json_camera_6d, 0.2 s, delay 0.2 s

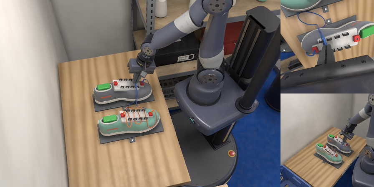R -22 -61 1383, -29 59 75, -93 0 -36, 2. Base. Camera 1239, 0 -56 -83
{"arm": {"position": [-0.022, -0.061, 1.383], "rotation": [0.217, 0.805, -0.552, -0.933, 0.005, -0.360], "gripper": 0.002}, "base": [0.000, 0.000, 0.000]}

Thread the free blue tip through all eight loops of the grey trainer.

{"arm": {"position": [-0.026, -0.052, 1.395], "rotation": [0.225, 0.804, -0.551, -0.931, 0.011, -0.364], "gripper": 0.000}, "base": [0.000, 0.000, 0.000]}
